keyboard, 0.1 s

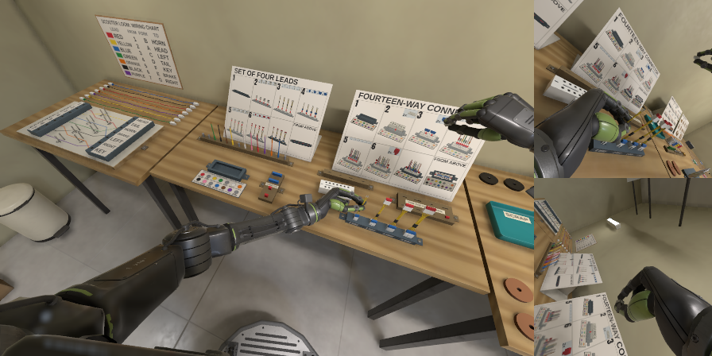R 429 290 420, -18 60 78, -66 -66 36, 0, tips 15 36 124, 16 56 126, 7 44 67, -10 41 60, -21 41 54. L 282 542 364, 96 4 -27, -27 2 -96, 0, tips 15 -40 124, 24 -52 125, 6 -52 125, -10 -43 56, -22 -42 51. Base. Head 6 49. Camera 1426, 0 75 66, 100 0 0

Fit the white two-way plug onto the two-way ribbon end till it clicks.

R> d2 w2 e2 j2
